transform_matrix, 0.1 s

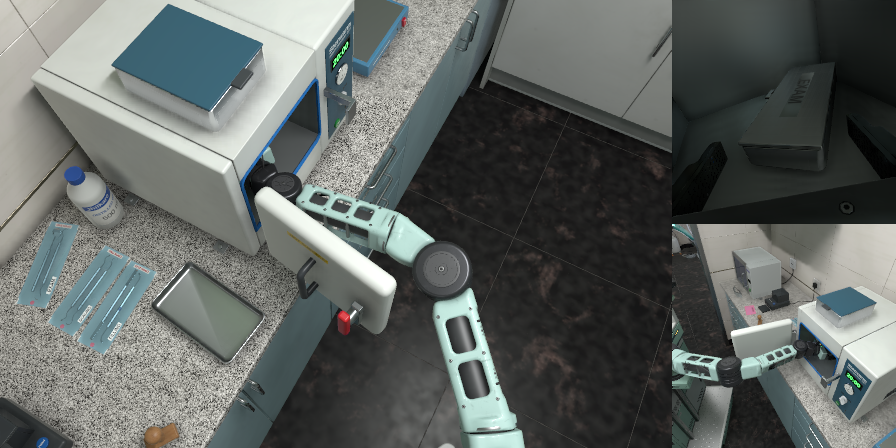R 1089 -66 140, 96 20 -19, 20 -98 0, 110. Camera 371 82 1147, 37 -23 -90, -54 -84 -1
matrix: 0.186 0.200 0.962 1.089 0.035 -0.980 0.197 -0.066 0.982 -0.003 -0.190 0.140; gripper: 0.110

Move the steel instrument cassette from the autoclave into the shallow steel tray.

matrix: 0.208 0.139 0.968 1.109 0.028 -0.990 0.137 -0.070 0.978 -0.001 -0.209 0.139
